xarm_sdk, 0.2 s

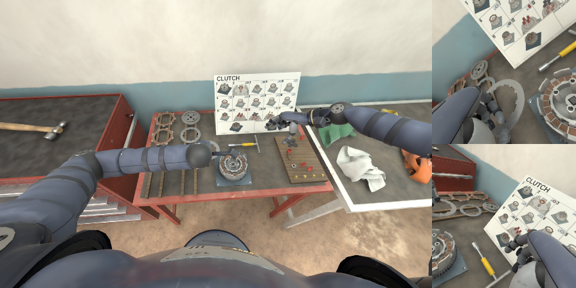R 555 -210 968, -14 34 -93, 72 68 14, 54, tips 15 0 124, 15 94 125, 6 44 74, -10 40 66, -21 39 60. L 441 71 908, -3 -1 -100, -99 -16 3, 2, tips 17 -34 106, 18 -58 108, 7 -44 69, -10 -41 61, -22 -40 56. Base. Camera 123 6 1475, 58 5 -82, 8 -100 0
right.set_servo_cartesian([554.9, -209.6, 967.9, 171.5, -19.6, 136.6])
right.set_gripper_position(478)
right.move_thumb(15.2, 0.0, 123.8)
right.move_index(15.3, 94.4, 125.2)
right.move_middle(6.2, 43.8, 74.1)
right.move_ring(-9.5, 40.0, 65.5)
right.move_little(-21.5, 39.2, 59.5)
left.set_servo_cartesian([441.1, 71.3, 908.3, 178.4, -0.1, -81.0])
left.set_gripper_position(20)
left.move_thumb(17.1, -33.9, 105.8)
left.move_index(18.2, -58.4, 108.4)
left.move_middle(6.6, -43.8, 69.2)
left.move_ring(-9.9, -41.1, 61.4)
left.move_little(-21.7, -40.2, 56.1)
base.move(0.0, 0.0, 0.0)

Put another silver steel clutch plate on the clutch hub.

right.set_servo_cartesian([554.6, -209.5, 968.1, 171.5, -19.6, 136.6])
right.set_gripper_position(476)
right.move_thumb(15.2, 0.3, 123.7)
right.move_middle(6.2, 43.1, 73.5)
right.move_ring(-9.5, 39.9, 65.5)
right.move_little(-20.8, 38.8, 59.6)
left.set_servo_cartesian([428.4, 23.1, 907.1, 179.5, 0.3, -81.0])
left.set_gripper_position(0)
left.move_thumb(17.2, -35.4, 104.8)
left.move_index(18.7, -54.0, 105.9)
left.move_middle(6.6, -43.8, 69.4)
left.move_ring(-10.1, -40.5, 61.2)
left.move_little(-21.4, -40.2, 56.3)
base.move(0.1, 0.0, 0.0)
